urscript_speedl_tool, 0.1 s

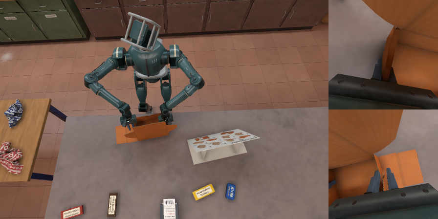R -301 1292 439, 7 93 -37, -99 1 -17, 20. L -38 1391 490, 5 95 -30, -98 0 -18, 9. Base. Camera 1414, -4 91 42, 100 4 0

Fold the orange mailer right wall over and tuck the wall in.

speedl(in_tool([-0.012, 0.249, 0.065, 0.15, -0.08, -0.02]), a=5) # right
rq_move(131) # right
speedl(in_tool([0.000, 0.000, 0.000, 0.00, 0.00, 0.00]), a=5) # left
rq_move(255) # left
set_base([0.000, 0.000, 0.00])
